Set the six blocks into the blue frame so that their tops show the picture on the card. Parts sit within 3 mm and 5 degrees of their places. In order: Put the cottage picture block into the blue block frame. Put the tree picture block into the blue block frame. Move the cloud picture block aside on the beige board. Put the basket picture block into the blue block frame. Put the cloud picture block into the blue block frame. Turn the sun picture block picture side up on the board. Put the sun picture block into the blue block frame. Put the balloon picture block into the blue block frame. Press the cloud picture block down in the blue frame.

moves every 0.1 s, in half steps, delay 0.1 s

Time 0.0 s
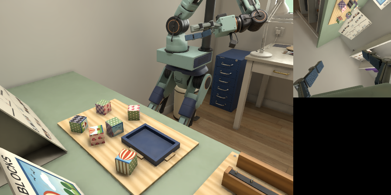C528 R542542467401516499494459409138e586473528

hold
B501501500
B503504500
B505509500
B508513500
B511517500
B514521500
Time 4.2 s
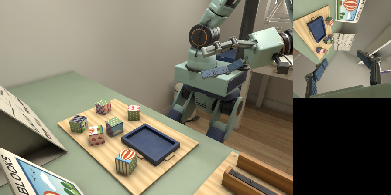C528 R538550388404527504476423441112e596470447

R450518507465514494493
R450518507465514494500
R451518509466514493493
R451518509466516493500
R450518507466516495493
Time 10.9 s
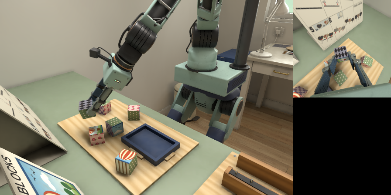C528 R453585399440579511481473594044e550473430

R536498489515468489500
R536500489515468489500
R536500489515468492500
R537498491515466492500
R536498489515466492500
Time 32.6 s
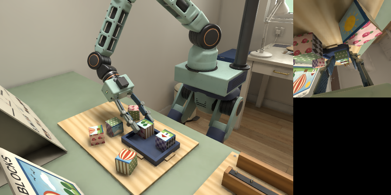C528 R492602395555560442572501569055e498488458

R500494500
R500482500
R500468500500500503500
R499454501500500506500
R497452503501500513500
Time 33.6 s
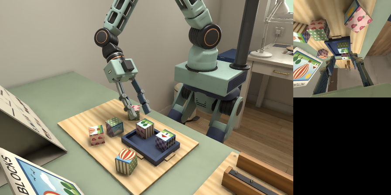C528 R490590396537573442569520570055e514473462

R488498505502492536500
R490496504504492534500
R490498504505492533500
R491498505505490533500
R488498505505486533500
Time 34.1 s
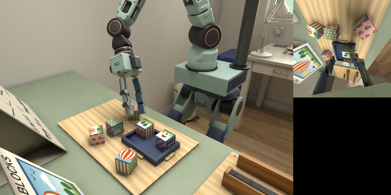C528 R487590397516583447554538575058e525466464

R488498505507486534500
R490500504507484532503
R490498504507482532500
R487498504507482529500
R487498504507480529500
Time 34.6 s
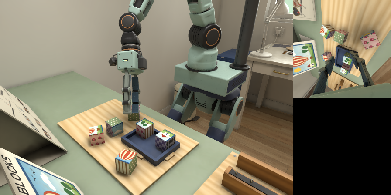C528 R484589399496588453525547585061e535462465

R487500504508478527500
R487500504509478525500
R488500505509476525500
R488500505510474523500
R486500505510474523500
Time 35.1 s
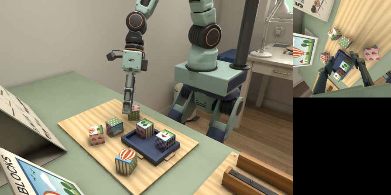C528 R481589400485589457497543590061e537461466

R486500505510474523500
R488500505510474520500
R487500504512474522500
R484500503512474522500
R487500504514474522500
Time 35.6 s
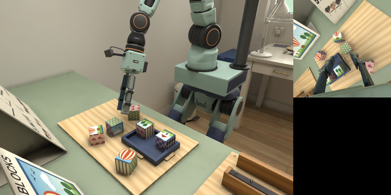C528 R477589401476589461464529589061e538461465

R488500505514476522500
R488500505514476522500
R486504505514478522500
R489510502514480522500
R492516500513486518500
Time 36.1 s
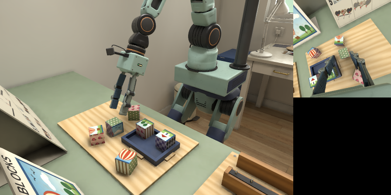C528 R473589402466588466443509582061e541461462

R493516498508492512500
R496510498505496506500
R499504501
hold
R499502501
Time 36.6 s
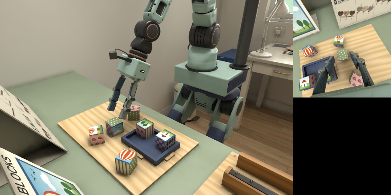C528 R472592401462587469438500578061e542462456

hold
hold
hold
R499508499
R497520497
R493534495
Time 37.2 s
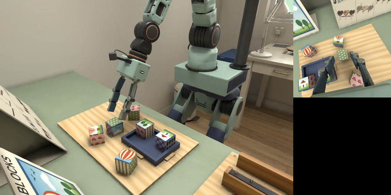C528 R472594401462587469438500578061e540463455

R490542495
R493536495
R496524496500500500471
R499512499
R499506499
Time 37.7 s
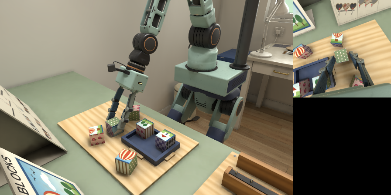C528 R470602400462587470438500578053e533467451

hold
R500502500
hold
hold
R500492500
R500478500
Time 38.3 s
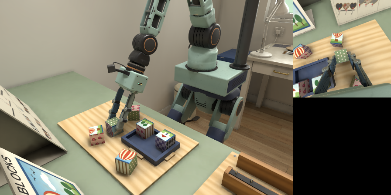C528 R470602400462587470438500578044e533467451

R499456501500496500500
R499438501500492500500
R497432508501484499500
R493438517503476500500
R487460539506472500500e504488558
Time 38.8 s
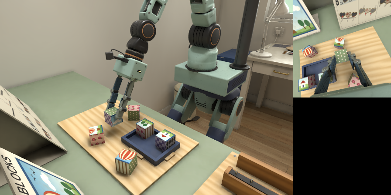C528 R470590401464588468433500574044e539462460

R483480556506470500500e494494551
R480492564503468500500e486498550
R476498575501466501500
R473500578501466501500
R475504577500466500500
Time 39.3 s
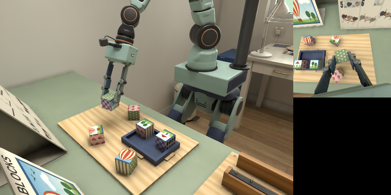C528 R465584416474589462414497552044e537461474

R478518563499466499500
R483536544496468498500
R490550525496472498500
R497556511496478498500
R499544501497488500500
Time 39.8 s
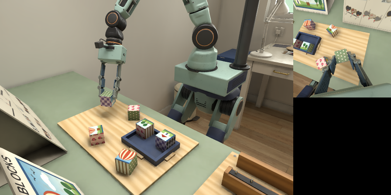C528 R460591430488588453403499523044e524466485

R499530501500496500500
R499512501
R500504500500500500500
hold
hold
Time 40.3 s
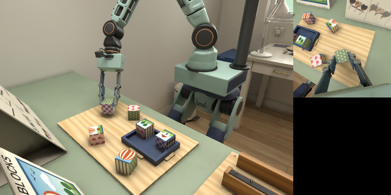C528 R460598431491587452402500518044e517470488

hold
R501512501
R504522502501500499500
R501522501
R500512500
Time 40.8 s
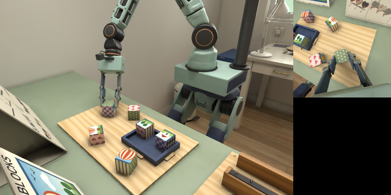C528 R460601431492587452402500518044e515471489

R500504500
hold
hold
hold
R500500500500500500511
hold
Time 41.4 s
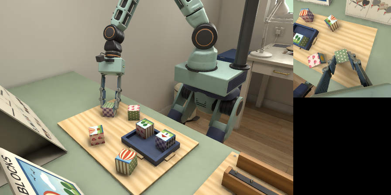C528 R460602431491587452402500518045e514472489

hold
hold
R500494500
R500484500
R500466497501498501500
